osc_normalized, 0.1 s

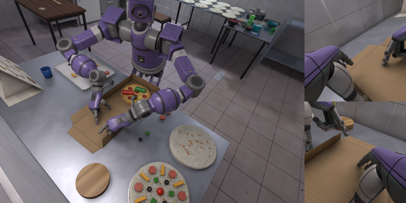R 508 -9 13, 0 38 -92, 100 -3 -1, 72, tips 15 -12 122, 15 106 123, 6 43 74, -10 41 66. L 585 96 50, -2 -30 -95, -79 59 -17, 66, tips 20 7 125, 15 -105 124, 6 -43 74, -10 -40 66. Base. Camera 959 380 759, -67 -18 -72, -38 92 12

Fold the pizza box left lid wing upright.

[0.000, 0.000, 0.000, 0.000, 0.000, 0.000, -0.19, 0.000, 0.000, 0.000, 0.000, 0.000, 0.000, 0.000, 0.000, 0.000, 0.000, 0.000, 0.000, -0.023, 0.058, 0.008, 0.026, -0.002, 0.097, -0.41, -0.006, 0.006, -0.006, 0.000, 0.000, 0.000, 0.000, 0.000, 0.000, 0.000, 0.000, 0.000, 0.000, 0.000, 0.000]
